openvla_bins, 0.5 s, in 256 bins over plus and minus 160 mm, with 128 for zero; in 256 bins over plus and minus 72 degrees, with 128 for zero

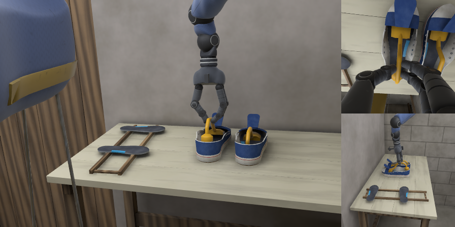R 138 13 1280, 3 99 12, 96 0 -28, 7, tips 0 -14 176, 15 16 178, -15 15 178. Base. Camera 517, -6 -96 -28

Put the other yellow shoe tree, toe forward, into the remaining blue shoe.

128 143 129 137 128 125 0 128 128 128 128 128 128 128 128 128 128 128 128
